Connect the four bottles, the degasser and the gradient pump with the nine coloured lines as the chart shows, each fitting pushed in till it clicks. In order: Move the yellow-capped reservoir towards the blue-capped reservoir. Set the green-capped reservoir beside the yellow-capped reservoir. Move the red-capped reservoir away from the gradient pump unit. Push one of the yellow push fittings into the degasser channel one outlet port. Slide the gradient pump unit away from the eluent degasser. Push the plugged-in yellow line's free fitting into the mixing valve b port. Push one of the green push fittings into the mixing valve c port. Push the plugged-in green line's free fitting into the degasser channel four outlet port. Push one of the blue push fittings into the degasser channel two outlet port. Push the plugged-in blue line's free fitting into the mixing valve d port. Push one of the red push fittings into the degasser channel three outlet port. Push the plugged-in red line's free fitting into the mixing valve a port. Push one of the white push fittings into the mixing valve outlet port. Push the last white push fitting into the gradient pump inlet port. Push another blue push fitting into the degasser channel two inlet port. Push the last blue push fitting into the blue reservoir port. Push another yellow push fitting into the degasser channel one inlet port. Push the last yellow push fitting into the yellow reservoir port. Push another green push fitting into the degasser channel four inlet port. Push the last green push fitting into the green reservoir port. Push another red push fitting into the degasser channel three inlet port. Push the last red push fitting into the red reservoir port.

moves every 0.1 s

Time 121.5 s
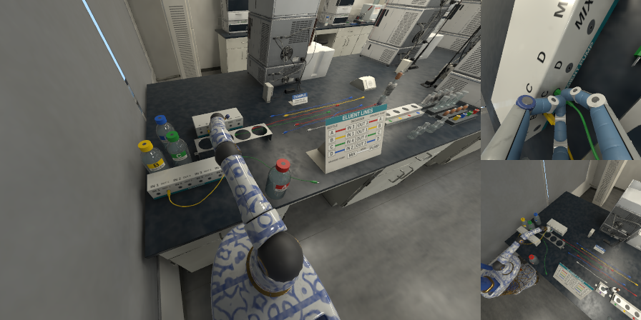C549 R455668465482575564520566428000t500500638i510503644m490505644e486605348

hold
hold
R499500502t500513491i467484470
R500500500t500506497i474488480m525486481
R500499500500500500500t500494504i490497494m509496495
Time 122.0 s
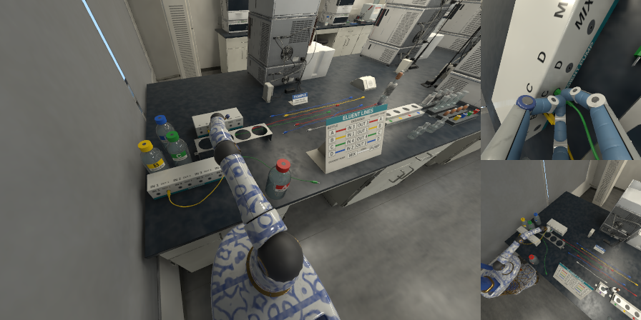C549 R456668464482575564520567428000t500500638i510502645m490504644e486603348

R500498500t500484508i503505501m496503502
R503491499t500476508i510510502m489508502
R508481497t500481506i511511502m488509502
R519472492500497497500i509507502
R531469487499494492500t500494502i503502501m497502501
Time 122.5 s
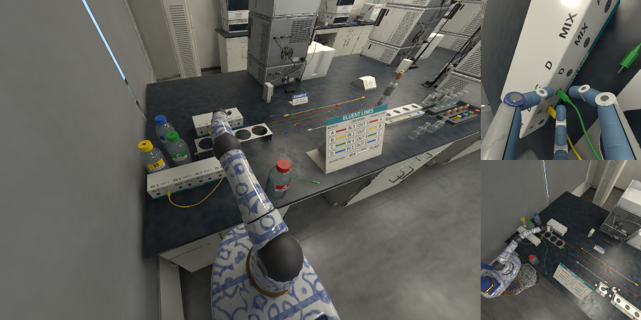C549 R461659462482575564524566429031t500478647i520512647m479512646e487594346

R541473483498489487500t500498500
R547479483496484482500
R548485484494481479500t500501500m501499500
R546489484493479478500
R544491485491478479500
